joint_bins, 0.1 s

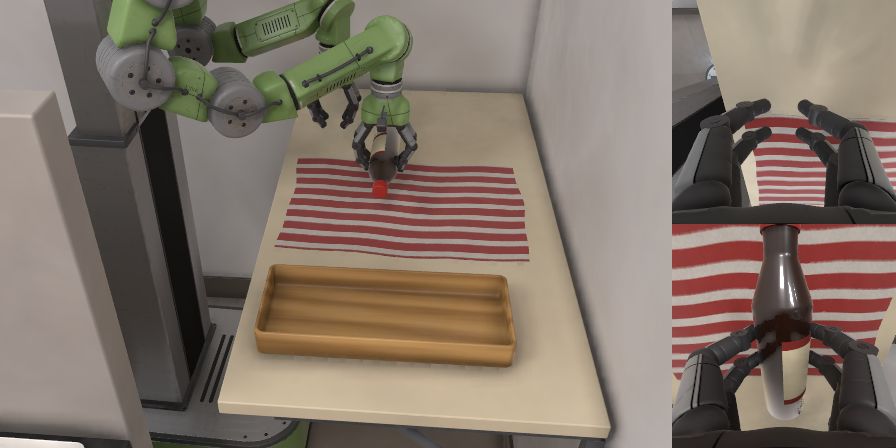R joints -34 -23 69 60 130 134 -16, 400 16 900, 0 0 -100, -100 0 0, 49, tips 18 -33 146, 18 32 146, -18 32 146, -18 -33 146. L joints 2 -45 38 119 123 144 -59, 275 206 885, 1 0 -100, 100 0 1, 29, tips 18 23 147, 18 -23 147, -18 -23 147, -18 23 147. Torso joints 762. Base. Camera 462 -1196 1655, -11 79 -60, 99 12 -1

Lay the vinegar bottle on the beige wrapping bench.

128 129 125 129 130 125 130 69 128 128 128 128 128 128 128 128 128 128 128 128 128 128 128 128 128 128 128 60 128 128 128 128 128 128 128 128 128 128 128 128 128 128 128 128
